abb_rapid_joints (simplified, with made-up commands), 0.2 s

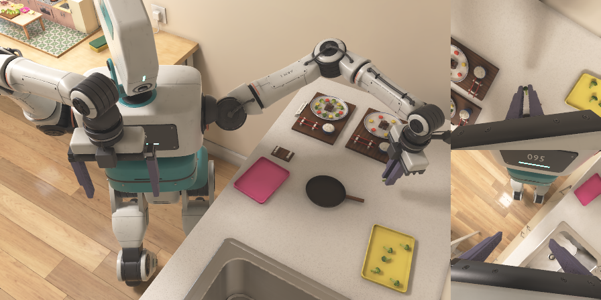R joints 151 3 -114 69 -28 99 -122, 373 4 278, 0 0 -100, 0 100 0, 128. L joints 37 120 -49 79 111 -95 -115, 183 687 64, -14 -2 -99, 98 12 -14, 13. Torso joints 288. Base. Camera 929 210 991, -68 1 -73, 2 100 0
T_ROB_R: MoveAbsJ [151.1,2.9,-114.3,69.3,-27.6,99.1,-122.3], v10, fine, tool0;
T_ROB_R: g_MoveTo 128.0;
T_ROB_L: MoveAbsJ [36.9,120.3,-48.7,79.4,111.4,-94.7,-115.2], v10, fine, tool0;
T_ROB_L: g_MoveTo 12.7;
Set_torso [288.4];
Set_base [0.0,0.0,0.0];

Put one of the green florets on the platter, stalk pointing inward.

T_ROB_R: MoveAbsJ [151.1,2.9,-114.4,69.3,-27.7,99.1,-122.3], v10, fine, tool0;
T_ROB_L: MoveAbsJ [41.5,124.1,-55.8,78.3,113.5,-93.6,-114.1], v300, fine, tool0;
T_ROB_L: g_MoveTo 11.1;
